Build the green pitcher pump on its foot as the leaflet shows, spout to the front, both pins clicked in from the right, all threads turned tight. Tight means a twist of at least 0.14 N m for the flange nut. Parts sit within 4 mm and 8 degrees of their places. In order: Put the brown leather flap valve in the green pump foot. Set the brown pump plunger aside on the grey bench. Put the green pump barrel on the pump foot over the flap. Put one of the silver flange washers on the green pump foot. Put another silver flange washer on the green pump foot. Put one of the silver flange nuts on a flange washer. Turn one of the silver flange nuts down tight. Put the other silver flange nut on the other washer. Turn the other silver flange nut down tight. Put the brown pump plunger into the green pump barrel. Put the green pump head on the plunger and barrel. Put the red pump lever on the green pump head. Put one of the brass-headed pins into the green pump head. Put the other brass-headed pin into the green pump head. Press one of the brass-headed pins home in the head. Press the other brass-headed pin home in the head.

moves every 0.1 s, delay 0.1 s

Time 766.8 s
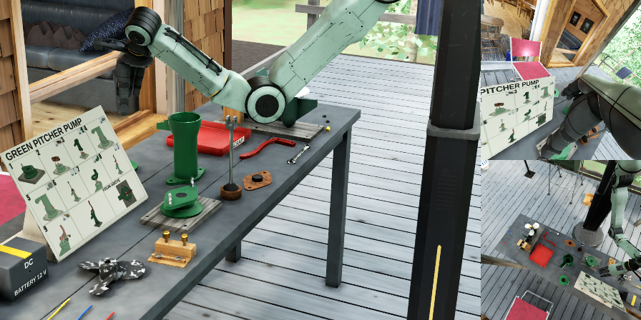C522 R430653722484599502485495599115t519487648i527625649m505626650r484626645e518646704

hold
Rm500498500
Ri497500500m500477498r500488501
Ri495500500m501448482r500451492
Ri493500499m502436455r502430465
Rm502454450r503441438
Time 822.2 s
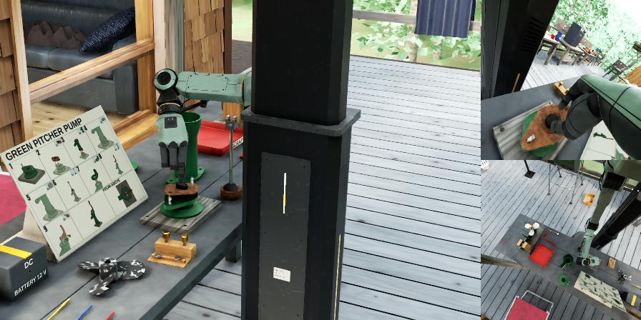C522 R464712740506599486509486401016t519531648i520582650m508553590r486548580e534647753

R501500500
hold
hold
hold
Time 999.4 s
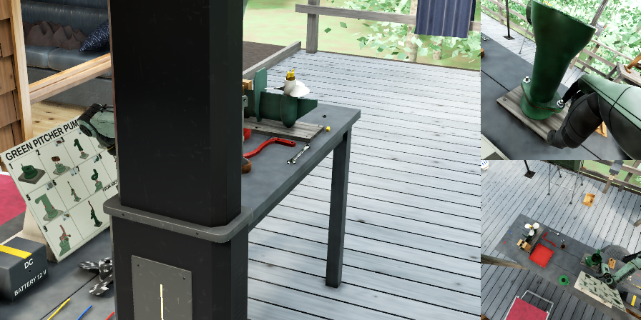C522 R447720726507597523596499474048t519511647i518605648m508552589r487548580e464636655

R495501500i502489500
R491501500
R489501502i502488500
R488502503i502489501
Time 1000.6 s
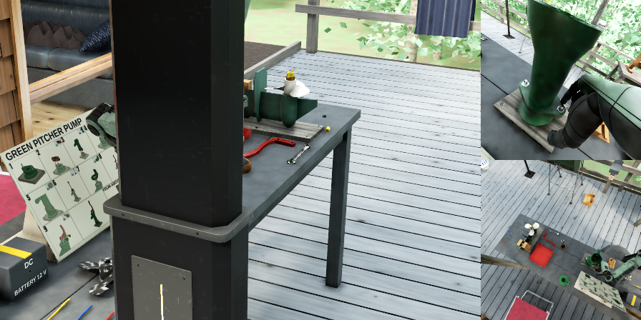C522 R451720728506597523597501474046t518511647i519600649m508552589r487548580e467638654

R489500504t501500500
R493499496
R498499493
R499501491i499498499
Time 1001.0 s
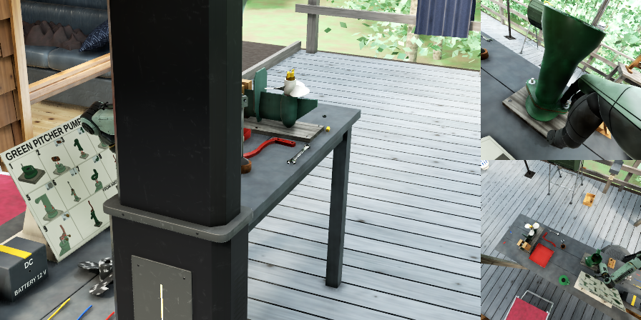C522 R447719730506597524597500474047t520511648i521602649m508552589r487548580e463634658

R498502490i498498499
R496503490
R494503491t499500500
R492502491i494497500
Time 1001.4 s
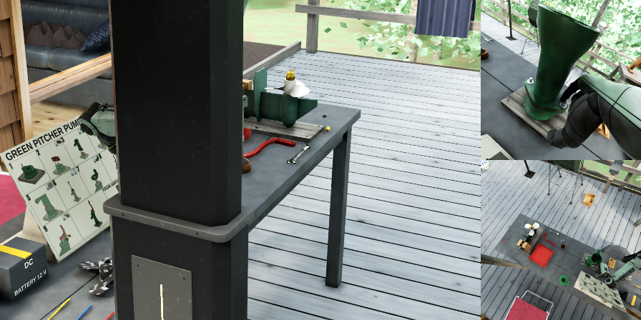C522 R447719729507597524597500475047t520511648i524603648m508552589r487548580e464636656

R490502493i493494500
R488502493
R488502485i492488500
R492502478t499500500i491483499
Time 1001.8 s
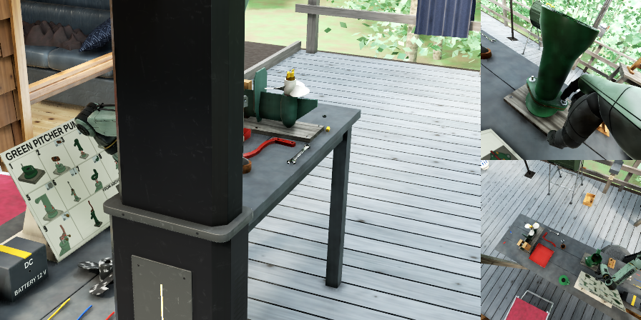C522 R444719729506597525597500476052t519511648i525613648m508552589r487548580e462634657

R505502477i489478499
R517502480i487476498
R517498501i496479499
R516500519i498499500
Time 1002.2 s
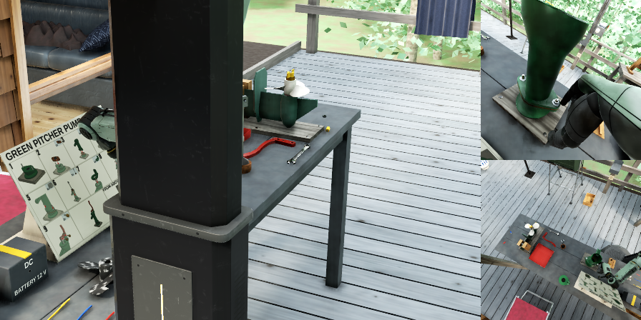C522 R448720722506597524597500476042t517511647i519593648m508552589r487548580e467639651

R511501519i500508501
Ri500509500
Rt501501500
Ri501504500
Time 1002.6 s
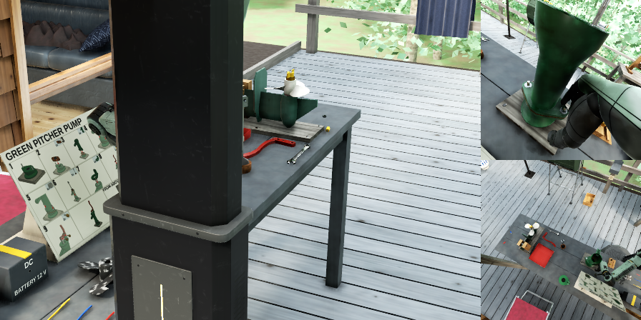C522 R452720729506597523597500474045t518511648i519599648m508552589r487548580e467638655

Rt501500500
Rt501500500i501500500
R500501501i500499500
hold
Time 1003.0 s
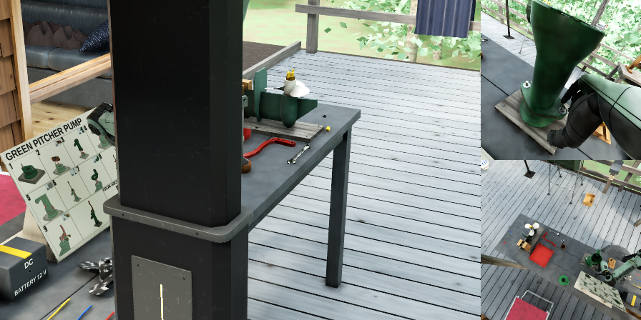C522 R452720728506597524597500474046t519511648i520601648m508552589r487548580e468638654

hold
hold
hold
R494500506
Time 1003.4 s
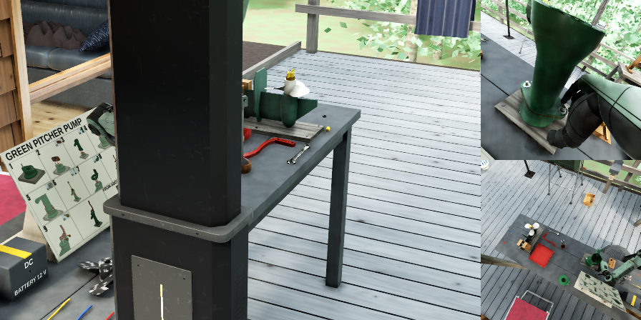C522 R452720728506597524597500474046t519511648i519600648m508552589r487548580e468638654

R488500510
R488500506
R493500498
R497500493
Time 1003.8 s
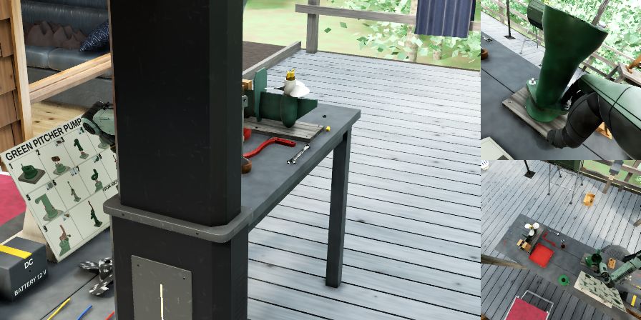C522 R448720731507597524597500474046t519511648i520602648m508552589r487548580e464634658

R499500491
R499501490499500500500i498498500
R497503490i497498500
R494503491
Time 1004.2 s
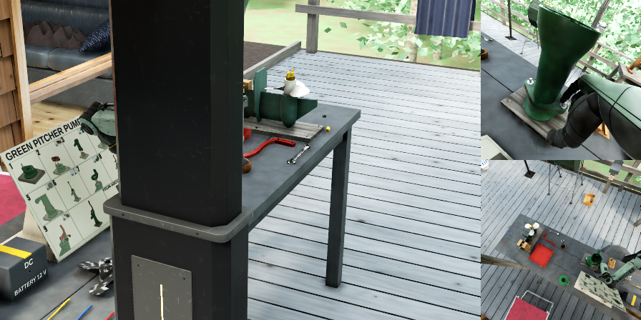C522 R447719729507597524597500475046t519511648i523602649m508552589r487548580e464635657

R492503491i496497500
R490503493i494495500
R488502493i493492500
R489502486t499500500i491488499
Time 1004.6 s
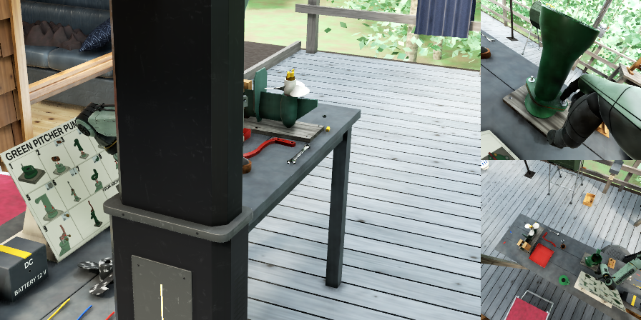C522 R445719729507597524597499476050t519511648i525610649m508552589r487548580e463635657

R492502479i491483499
R505502477t501500500i489479499
R517502480t501500500i487476499
R517499500i495478499
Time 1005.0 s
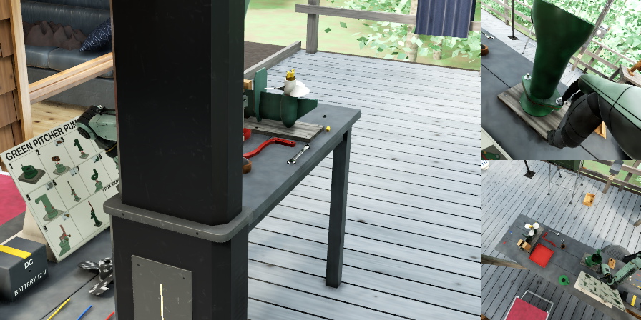C522 R447720723506597523597499477046t519511648i518601648m508552589r487548580e465637653

R516500519i499498500
R511501519i500507500
Ri500509500
R501500501t499500500
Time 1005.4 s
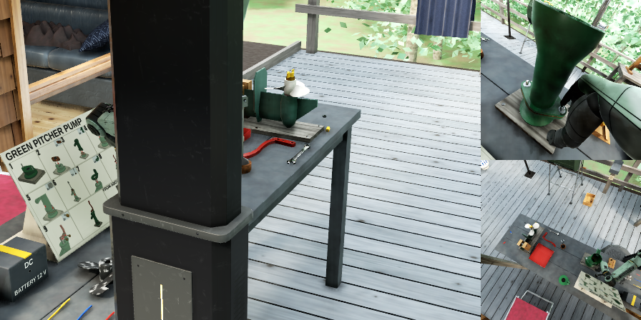C522 R452720728506597523597500474043t520511648i519596648m508552589r487548580e467638654

Ri501505500
hold
Rt501500500i501500500
R499501501i500499500
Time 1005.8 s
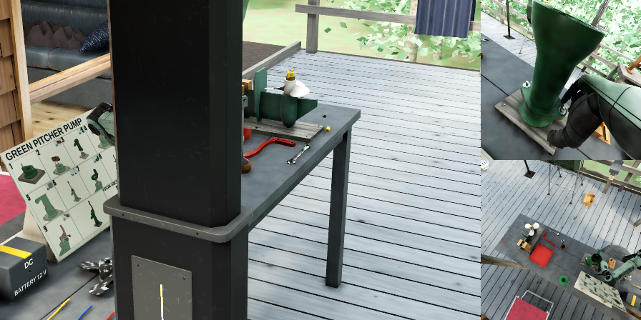C522 R452720728507597523597500474046t519511648i519602648m508552589r487548580e467638655

hold
hold
hold
hold
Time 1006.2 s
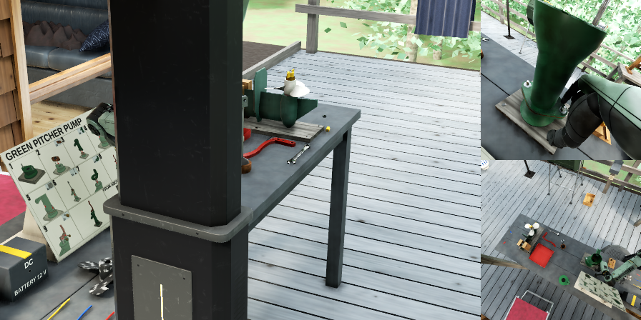C522 R452720728506597523597500474046t520511648i519601648m508552589r487548580e467637655

R502493500500496500500t500500499i500498497
R504488499500491500500t500504493i501494491
R505491497500487500500t501508486i502492486
R507496496500483500500t502510483i502491486
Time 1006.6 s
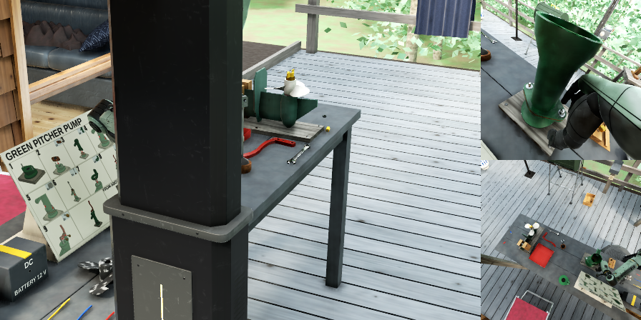C522 R452717728504597523599500483040t520515644i520595642m508552589r487548580e470640651

R507499495500482500500t502510488i502491491
R507500496501482500500t501510494i501491496
R507501497501482500500t500510498i501490499
R507501497501482500500i501495500
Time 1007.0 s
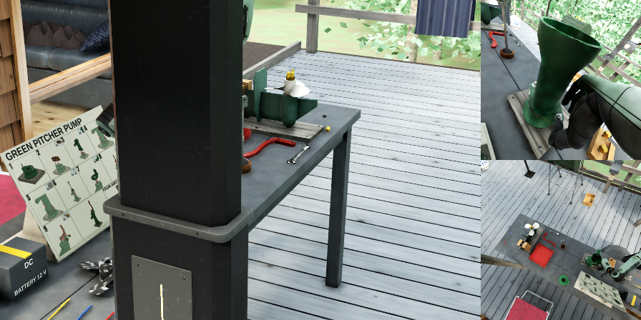C522 R456716726497597523599500515019t522529629i523582630m508552589r487548580e481647638

R506500497501485500500i500495500
R505499498501488500500t501500500i500497500
Rt501500500
R500501500500498500500t500502500
